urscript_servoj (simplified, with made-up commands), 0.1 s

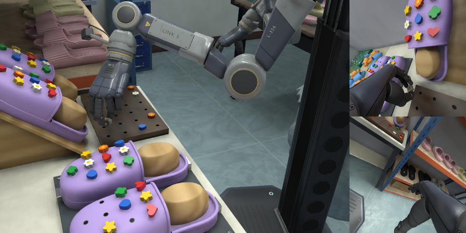R joints 85 -39 17 122 47 -91 -101, 139 -288 12, 0 0 -100, 100 0 0, 96, tips 15 -12 123, 21 106 124, 4 106 125, -13 107 122, -28 104 102. L joints -6 32 -16 76 -28 -100 77, 545 182 79, -1 -2 -100, -45 -89 3, 13, tips 15 -31 124, 24 -59 125, 7 -61 125, -10 -41 59, -21 -40 53. Torso joints 630. Base. Camera 456 934 523, -8 -86 -51, -100 9 1
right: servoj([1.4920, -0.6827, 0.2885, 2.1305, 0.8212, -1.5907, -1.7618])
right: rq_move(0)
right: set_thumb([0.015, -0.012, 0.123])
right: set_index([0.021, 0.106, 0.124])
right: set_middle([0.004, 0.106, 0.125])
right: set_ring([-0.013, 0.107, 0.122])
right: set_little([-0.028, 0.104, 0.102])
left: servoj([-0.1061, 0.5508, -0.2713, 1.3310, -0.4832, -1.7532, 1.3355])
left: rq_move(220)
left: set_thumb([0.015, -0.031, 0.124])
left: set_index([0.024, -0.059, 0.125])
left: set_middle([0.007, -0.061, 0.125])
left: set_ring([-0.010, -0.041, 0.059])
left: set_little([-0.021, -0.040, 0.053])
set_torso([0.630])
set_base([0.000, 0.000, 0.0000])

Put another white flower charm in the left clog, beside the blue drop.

left: servoj([-0.0091, 0.5388, -0.2304, 1.4336, -0.4687, -1.7862, 1.2090])
left: rq_move(255)
left: set_thumb([0.016, -0.037, 0.122])
left: set_index([0.023, -0.056, 0.124])
left: set_middle([0.006, -0.057, 0.124])
left: set_ring([-0.011, -0.042, 0.058])
set_base([0.000, 0.000, 0.0001])
